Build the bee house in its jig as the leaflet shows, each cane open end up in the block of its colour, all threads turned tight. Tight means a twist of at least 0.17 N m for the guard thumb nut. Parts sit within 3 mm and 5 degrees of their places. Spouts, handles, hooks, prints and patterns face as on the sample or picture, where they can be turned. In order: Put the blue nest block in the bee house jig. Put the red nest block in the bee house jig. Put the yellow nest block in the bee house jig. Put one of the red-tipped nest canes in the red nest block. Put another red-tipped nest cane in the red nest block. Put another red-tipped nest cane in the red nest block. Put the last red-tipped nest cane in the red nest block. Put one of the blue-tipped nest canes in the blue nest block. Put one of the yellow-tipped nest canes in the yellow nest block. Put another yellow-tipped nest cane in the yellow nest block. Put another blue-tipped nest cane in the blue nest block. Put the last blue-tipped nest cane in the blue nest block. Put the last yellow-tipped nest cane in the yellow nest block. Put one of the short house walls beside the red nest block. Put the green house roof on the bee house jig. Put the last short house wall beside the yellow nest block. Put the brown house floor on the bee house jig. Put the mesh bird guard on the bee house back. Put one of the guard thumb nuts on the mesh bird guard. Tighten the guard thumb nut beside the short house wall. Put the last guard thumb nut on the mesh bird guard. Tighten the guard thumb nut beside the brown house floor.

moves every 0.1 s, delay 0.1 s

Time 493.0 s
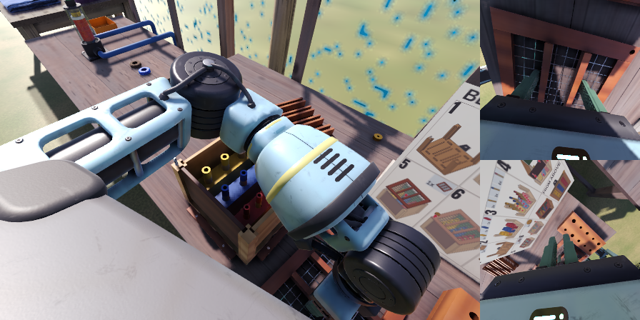C552 R617547254500600500503500400014e627515181 L539619260500600499577501563070e486547314 E529552

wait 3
L500498500
L500486500
L500472500
L501459500
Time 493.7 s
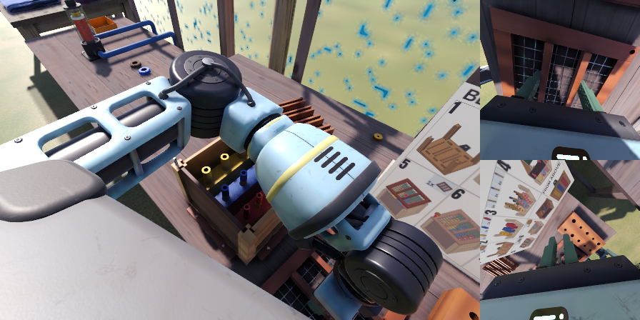C552 R617547254500600500503500400014e627515181 L539615260500600499577501563069e486544314 E529552

L501450500e498471501
L500447500e497468500
L500447500e495469500
L498448503e493473501
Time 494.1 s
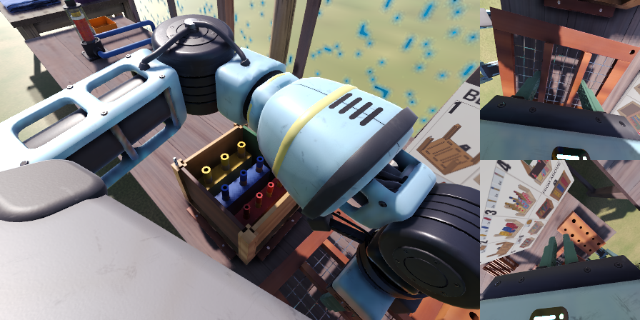C552 R617547254500600500503500400014e627515181 L539596260500600499577501563069e485534315 E529552

L495453507e490476503
L492467511499505500500e486486507
L490481515499512500500e484492507
L488492517500516500500e483500510
